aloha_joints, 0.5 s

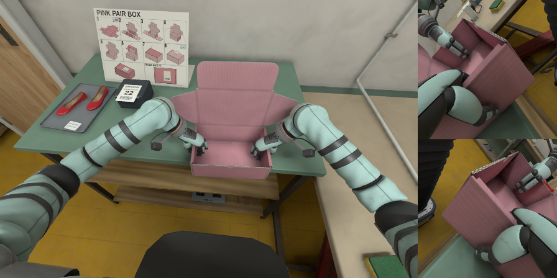R joints 36 35 -30 96 103 -102 -20, 436 -139 869, 1 -10 -99, -6 99 -10, 5, tips 13 30 104, 17 48 105, 4 49 104. L joints 38 36 -37 101 97 -91 -11, 426 91 880, 0 5 -100, -5 100 5, 3, tips 13 -33 103, 18 -48 103, 3 -49 102. Torso joints 290. Base. Head 6 50. Camera 109 8 1408, 58 6 -81, 10 -100 -1
[0.671, 0.624, -0.647, 1.767, 1.696, -1.581, -0.195, 0.04, 0.013, -0.033, 0.103, 0.018, -0.048, 0.103, 0.003, -0.049, 0.102, 0.624, 0.613, -0.519, 1.679, 1.799, -1.779, -0.358, 0.07, 0.013, 0.030, 0.104, 0.017, 0.048, 0.105, 0.004, 0.049, 0.104, 0.290, 0.000, 0.000, 0.000, 0.099, 0.866]

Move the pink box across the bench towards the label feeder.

[0.662, 0.602, -0.663, 1.730, 1.661, -1.567, -0.221, 0.00, 0.015, -0.048, 0.097, 0.017, -0.044, 0.102, 0.004, -0.046, 0.102, 0.626, 0.609, -0.521, 1.671, 1.798, -1.778, -0.361, 0.00, 0.015, 0.043, 0.099, 0.017, 0.043, 0.103, 0.004, 0.048, 0.104, 0.289, 0.000, 0.000, 0.000, 0.098, 0.866]
